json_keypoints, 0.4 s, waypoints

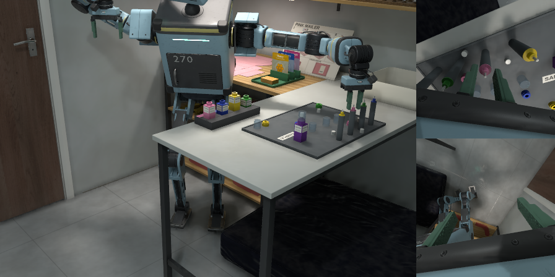R 268 -360 338, 0 0 -100, 0 -100 0, 110. L 458 710 130, 0 0 -100, 31 -95 0, 28. Base. Camera 2261 421 736, -91 -15 -40, -16 99 0
{"right": {"points": [268.1, -359.8, 458.4, 268.3, -294.7, 338.5, 268.2, -424.7, 338.4]}, "left": {"points": [458.1, 710.6, 249.9, 465.3, 687.5, 129.9, 450.3, 733.5, 129.9]}, "base": [0.0, 0.0, 0.000]}

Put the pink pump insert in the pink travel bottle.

{"right": {"points": [268.0, -359.9, 458.4, 268.3, -294.9, 338.4, 268.2, -424.9, 338.4]}, "left": {"points": [457.8, 710.6, 247.9, 465.1, 687.5, 127.9, 450.1, 733.5, 127.9]}, "base": [0.1, -0.1, 0.000]}
